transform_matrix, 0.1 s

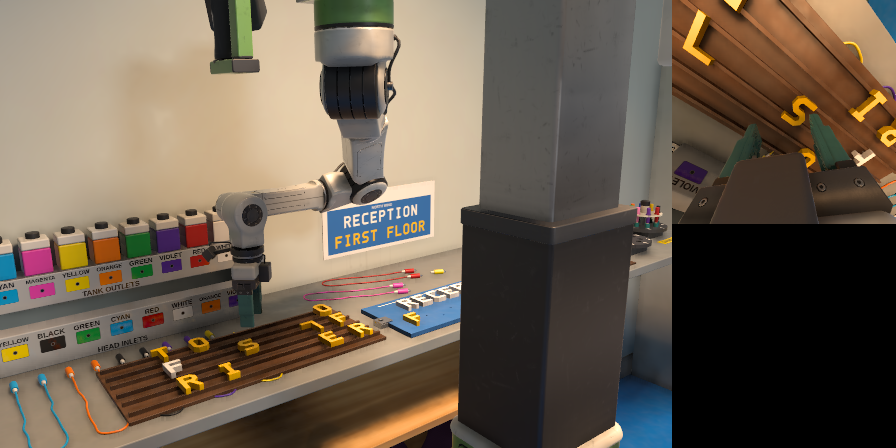R 529 139 937, 0 0 -100, -78 63 0, 64. Base. Camera -552 637 1406, 81 -54 -23, -56 -83 -2
matrix: -0.630 -0.776 0.003 0.529 -0.776 0.630 -0.003 0.139 0.000 -0.004 -1.000 0.937; gripper: 0.064
base: 0.000 0.000 0.000

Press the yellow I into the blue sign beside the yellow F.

matrix: -0.386 -0.922 0.004 0.497 -0.922 0.386 -0.002 0.177 0.000 -0.004 -1.000 0.937
